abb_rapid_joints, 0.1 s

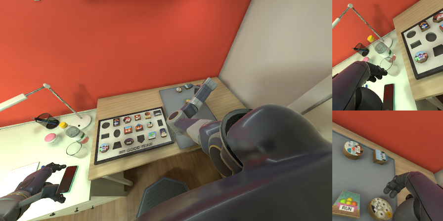R joints 10 49 65 68 -21 -61 -37, 513 -562 56, 2 0 -100, 82 -57 1, 56, tips 15 11 124, 24 82 125, 6 82 125, -10 40 66, -22 39 60. L joints 107 62 -99 141 46 -75 33, 330 272 187, 0 0 -100, -100 0 0, 96, tips 15 12 123, 21 -106 124, 4 -106 125, -13 -107 122, -28 -104 102. Torso joints 639. Base. Head -31 52. Camera 97 -38 673, 53 -31 -79, -51 -86 0
T_ROB_R: MoveAbsJ [9.7,48.6,64.9,67.6,-20.8,-61.0,-36.7], vmax, fine, tool0;
T_ROB_R: g_MoveTo 55.6;
T_ROB_R: Set_thumb [15.0,11.3,124.2];
T_ROB_R: Set_index [23.7,82.1,125.5];
T_ROB_R: Set_middle [6.1,81.8,125.1];
T_ROB_R: Set_ring [-9.9,40.3,66.4];
T_ROB_R: Set_little [-21.5,38.7,59.8];
T_ROB_L: MoveAbsJ [106.7,62.2,-98.8,141.2,45.7,-74.5,33.0], vmax, fine, tool0;
T_ROB_L: g_MoveTo 96.0;
T_ROB_L: Set_thumb [15.0,12.0,123.1];
T_ROB_L: Set_index [21.1,-105.7,124.2];
T_ROB_L: Set_middle [4.0,-106.2,125.3];
T_ROB_L: Set_ring [-12.6,-106.9,121.5];
T_ROB_L: Set_little [-28.2,-104.4,102.2];
Set_torso [638.7];
Set_base [0.0,0.0,0.0];
Set_head [-30.6,51.9];

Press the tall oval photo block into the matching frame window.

T_ROB_R: MoveAbsJ [10.0,48.3,65.1,65.8,-22.4,-57.2,-33.5], vmax, fine, tool0;
T_ROB_R: g_MoveTo 56.0;
T_ROB_R: Set_thumb [15.1,11.1,124.2];
T_ROB_R: Set_index [24.1,82.2,125.4];
T_ROB_R: Set_middle [6.1,82.0,125.1];
T_ROB_R: Set_ring [-9.9,39.7,65.8];
T_ROB_R: Set_little [-21.2,38.5,59.3];
T_ROB_L: MoveAbsJ [106.8,62.2,-98.8,141.2,45.7,-74.5,33.0], vmax, fine, tool0;
